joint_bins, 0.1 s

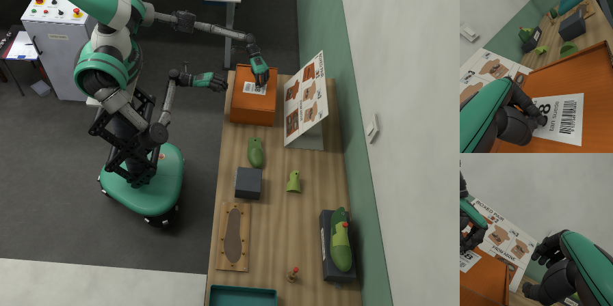R joints 45 24 -83 116 -41 -91 85, 467 16 220, 77 -4 -64, 64 -5 77, 38, tips 15 20 125, 21 73 125, 4 73 125, -13 74 122, -28 76 109. L joints 62 26 -55 44 105 -58 -70, 640 143 128, 12 -24 -96, -42 87 -27, 0, tips 8 -49 117, 19 -40 121, 4 -54 126, -13 -51 121, -27 -53 109. Torso joints 367. Base. Camera 529 -1246 1513, 0 57 -82, 100 6 4

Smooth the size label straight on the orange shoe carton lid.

128 128 128 128 128 128 128 101 128 128 128 128 128 128 128 128 128 128 128 128 128 128 128 121 141 125 153 121 142 150 1 127 138 132 128 123 130 128 125 130 128 128 128 128 128 128 128 128 128 128
